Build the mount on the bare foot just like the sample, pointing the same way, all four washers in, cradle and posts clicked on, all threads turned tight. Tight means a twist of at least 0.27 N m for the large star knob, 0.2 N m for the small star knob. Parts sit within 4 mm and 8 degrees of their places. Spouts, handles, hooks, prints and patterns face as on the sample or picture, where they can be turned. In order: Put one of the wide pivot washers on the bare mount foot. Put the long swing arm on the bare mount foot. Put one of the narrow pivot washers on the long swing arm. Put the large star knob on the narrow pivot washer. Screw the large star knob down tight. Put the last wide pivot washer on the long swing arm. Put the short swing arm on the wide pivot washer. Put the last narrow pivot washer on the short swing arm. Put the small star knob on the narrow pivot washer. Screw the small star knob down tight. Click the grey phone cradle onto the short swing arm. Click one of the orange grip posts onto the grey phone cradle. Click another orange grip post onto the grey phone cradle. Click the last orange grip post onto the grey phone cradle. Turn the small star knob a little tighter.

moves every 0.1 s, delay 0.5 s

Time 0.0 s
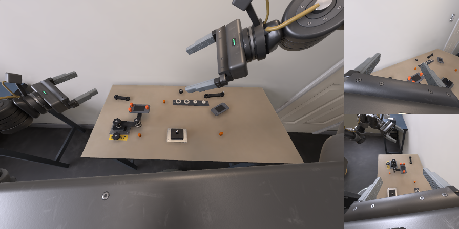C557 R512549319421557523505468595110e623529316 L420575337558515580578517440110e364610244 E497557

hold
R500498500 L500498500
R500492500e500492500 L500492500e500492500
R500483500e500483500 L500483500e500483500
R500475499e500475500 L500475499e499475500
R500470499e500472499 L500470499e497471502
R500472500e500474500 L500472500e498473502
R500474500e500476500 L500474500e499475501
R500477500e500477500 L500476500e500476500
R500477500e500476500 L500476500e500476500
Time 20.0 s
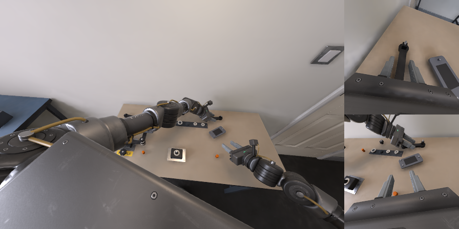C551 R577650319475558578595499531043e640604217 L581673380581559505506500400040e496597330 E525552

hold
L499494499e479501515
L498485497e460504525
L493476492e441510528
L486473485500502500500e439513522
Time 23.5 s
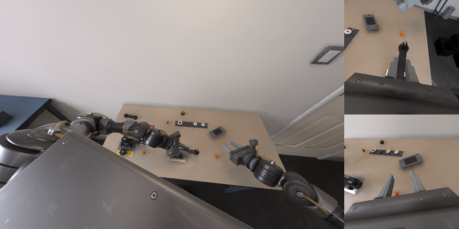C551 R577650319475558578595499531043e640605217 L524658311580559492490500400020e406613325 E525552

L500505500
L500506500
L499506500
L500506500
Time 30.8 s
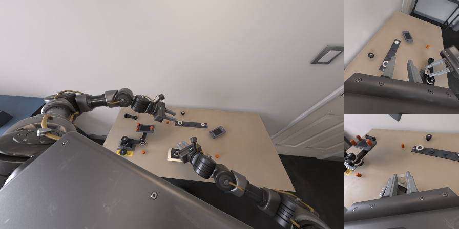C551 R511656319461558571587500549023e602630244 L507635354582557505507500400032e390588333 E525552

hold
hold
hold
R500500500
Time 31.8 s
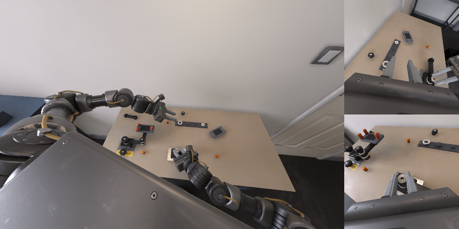C551 R508659314461558572587500549023e598633241 L507635354582557505507500400032e390588333 E525552

R500505499
hold
hold
hold
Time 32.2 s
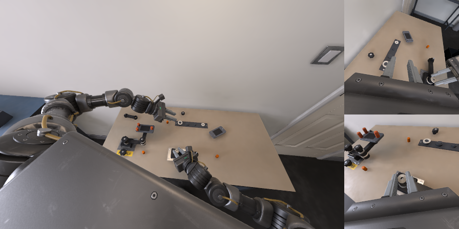C551 R507660314460557572587500549023e598633240 L507635354582557505507500400032e390588333 E525552

R500500500500500500511
hold
hold
hold
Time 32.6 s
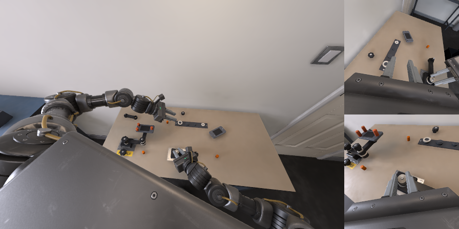C551 R507661313461558572587500549022e598633239 L507635354582557505507500400032e390588333 E525552

hold
hold
R502491500 L492499497500496500521
R506483501500498500500 L482499495500492500500
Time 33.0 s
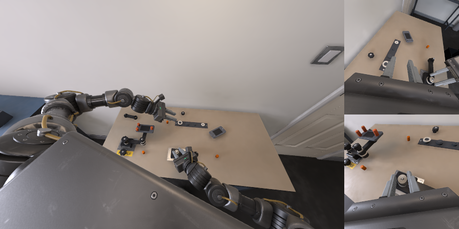C551 R507661313461558571587500549033e598633240 L507635354582557505507500400032e390588333 E525552

R517481504500494500500 L467498491500487501500
R529486507500489500500 L457498488500483501500
R543491510500485500500 L450499485500480501500
R553494510500482500500 L447501483500480501500
R559495508499481500500 L447503483499481501500
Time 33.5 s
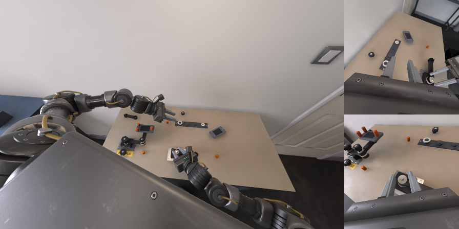C551 R508658313460558571587500549033e599632240 L504635353581557509511500401043e387587331 E525552

R560496506499481500500 L451505484499482502500
R559495503499480500500 L462505487500486501500
R560495501499480500500 L473505490500490501500
R560494497499480500500 L481504493500493500500
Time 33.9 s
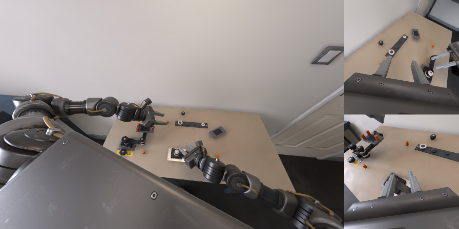C551 R522654317449557564578499563033e619618245 L486635348576558528535500406053e372578319 E525552

R560495495500481501500 L481505493500493500500
R557495493500482501500 L473508488500491500500
R551496492500484500500 L462511482499487501500
R539495493500487500500 L454515476499485501500
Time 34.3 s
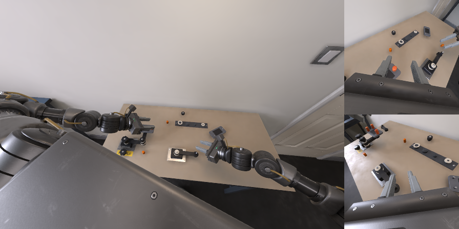C551 R544652319434558549559499581033e636601243 L471636343569560542552500414053e364568312 E525552

R527497495500491500500 L450518472499483501500
R514499498 L450521468500483501500
R505500500500498500500 L451523466500483501500
L454524466500484501500
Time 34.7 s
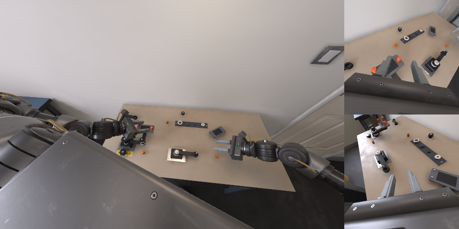C551 R566651316425557532539500592033e644589240 L460639338563561549562500421053e361565308 E525552

L457526468500484501500
L468531475500488500500e501531482
R500500500 L480535484500492500500e504531485
L492533494
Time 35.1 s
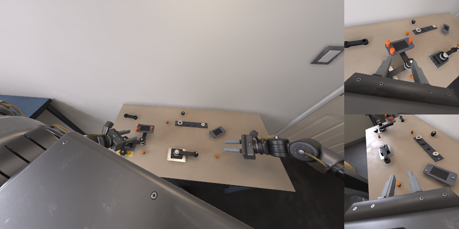C551 R574650315422557526531500595033e645585240 L444645328552562559575499434053e360566304 E525552

L497527498
L500515500
hold
hold
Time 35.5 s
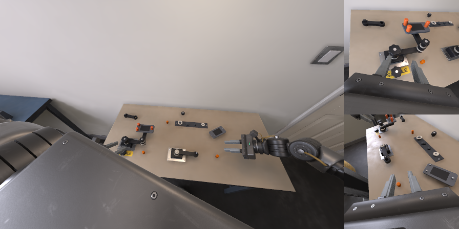C551 R573650315422557525531500595033e645585241 L429656317540563567586500448053e359576296 E525552

hold
hold
L501505501
L501511502500499500500
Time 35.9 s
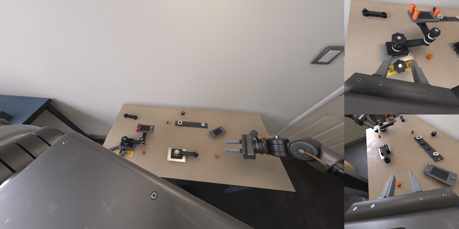C551 R574650315422557525531500595033e645585241 L428665316539563568587500450053e360583293 E525552

L501515502
L500516501
L500514500
L500511500
L500506500
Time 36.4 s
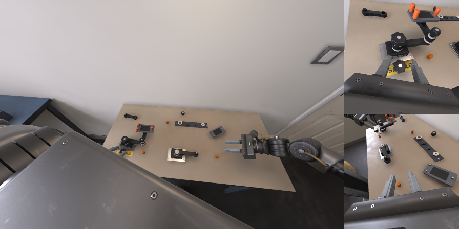C551 R573650315422557525531500595033e645585241 L428666317539563568587500450053e360584293 E525552

hold
hold
L500500499499500501480
hold
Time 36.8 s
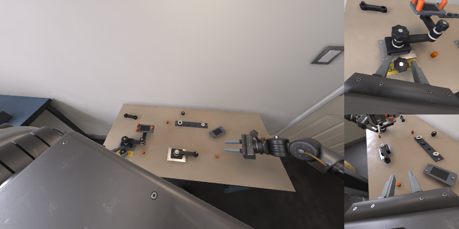C551 R573650315422557525531500595033e645585241 L428672317538563568587500451053e362588292 E525552

L500500500500500500500
hold
hold
hold
hold
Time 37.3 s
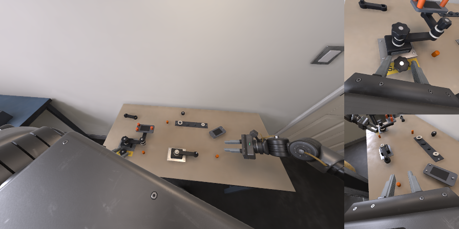C551 R573650315422557525531500595033e645585241 L428672317538563568587500451053e362589292 E525552

hold
hold
L500500500500500500493
hold
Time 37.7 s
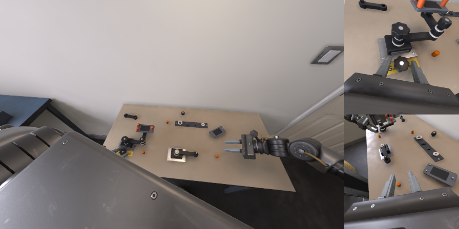C551 R573650315422557525531500595033e645585241 L428672317538563568587500451045e362589292 E525552

hold
L500491500
L500481500
L500468500
L502461500500501500500
L508456503500504500500
L515457507500507500500
L522466510500510499500
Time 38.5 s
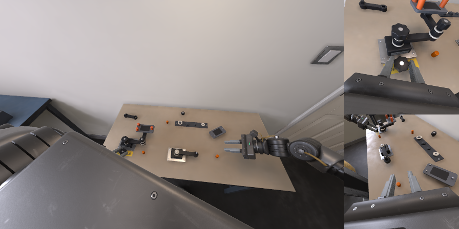C551 R573650315422557525531500595033e645585241 L428671317538563568587500451040e362588292 E525552

L526477512500511499500
L523487510501510500500
L518493507500508500500
L517496506500508500500
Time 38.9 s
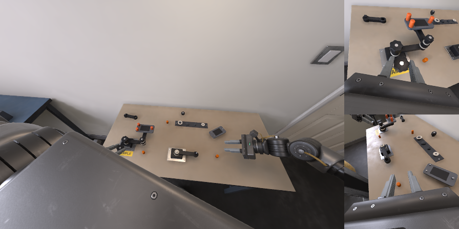C551 R573650315422557525531500595033e645585241 L430656318540564566586500449040e359579295 E525552

L523496508500510499500
L534495509500514499500
L544494510500518500500
L549494507500520500500
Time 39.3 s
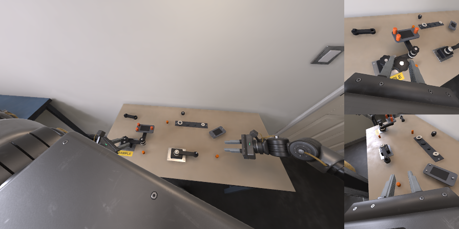C551 R573650315422557525531500595033e645585241 L439647322549563560578500437040e359570300 E525552

L551495504500521500500
L552497500499521500500
L552499497499521500500
L550501494499521500500
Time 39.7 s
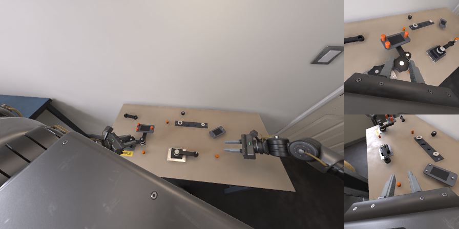C551 R574650315422557525531500595033e645585241 L449646325557563553568500427040e360568303 E525552

L549502491500521500500e523529522
L547504488500521500500
L545506486500521500500
L541507485499521500500
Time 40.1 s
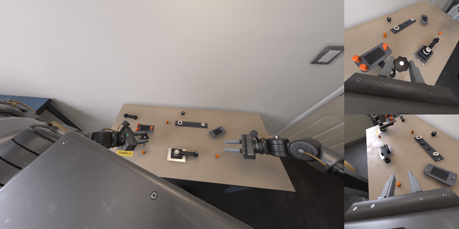C551 R573650315422557525531500595033e645585241 L471644326570563534544500410040e364574309 E525552

L538508485499521500500
L535510484499520500500
L534512483500520500500
L531513484500520500500
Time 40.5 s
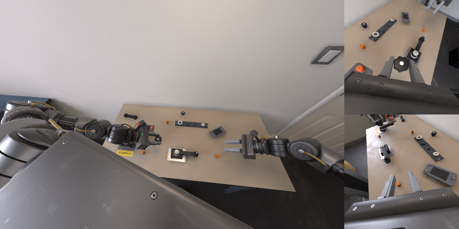C551 R573650315422557525531500595033e645585241 L489646322576563514517500402040e374585317 E525552

L528514486500518500500
L518516490500513500500
L510516494500507500500
L502511498
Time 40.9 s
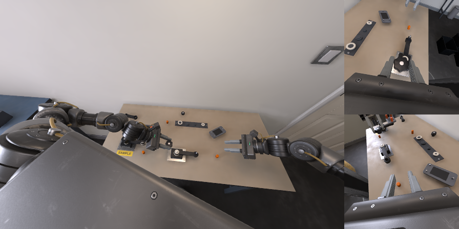C551 R573650315422557525531500595033e645585241 L501649316578563495494499400040e383593323 E525552

hold
hold
hold
L501500500
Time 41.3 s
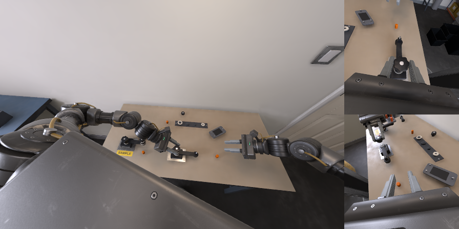C551 R573650315422557525531500595033e645585241 L510655312575563479473500404040e396600329 E525552

L501501500
L500502500
L500503500500500499500
L500504500
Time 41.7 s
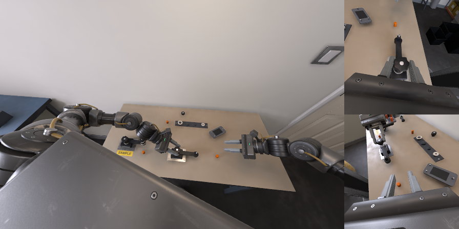C551 R573650315422557525531500595033e645585241 L511657312575563478472500404040e397601329 E525552

L500503500500502499500
L500501500500506500500
L500500500500510500500
L500500499500514500500
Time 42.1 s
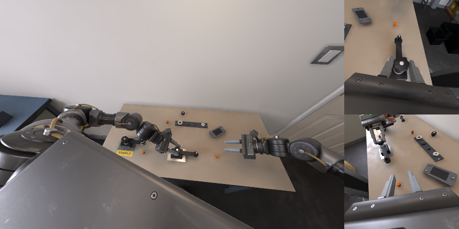C551 R573650315422557525531500595033e645585241 L511658312575563478472500404040e397602329 E525552

L500500499500516500500
L500500499500516500500
L500500499500515500500
L500500499500513500500
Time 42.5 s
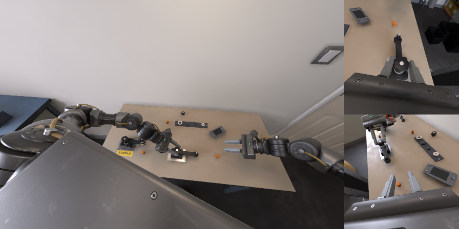C551 R574650315422557525531500595033e645585241 L511658312574562475468500405040e398602329 E525552

L500500500500510500500
hold
hold
hold
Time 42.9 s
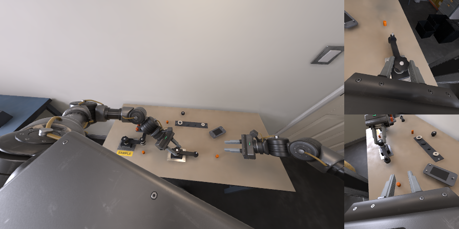C551 R573650315422557525531500595033e645585241 L510658311568562460449500414040e402600334 E525552

L500500500500500500510
hold
hold
hold
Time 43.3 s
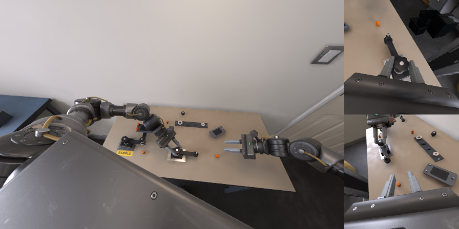C551 R573650315422557525531500595033e645585241 L510659311563562453440500420040e407599337 E525552

L500500500
hold
L500500500502497502500
L500500500504493505500
L500500501506489509500
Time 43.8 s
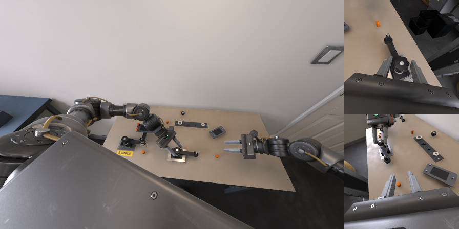C551 R573650315422557525531500595033e645585241 L510658311563562453440500420050e407599337 E525552

L499500501506487512500e504496505
L499500501506487512500
L500500501505489510500
L500501501505490509500
L500501501505489510500
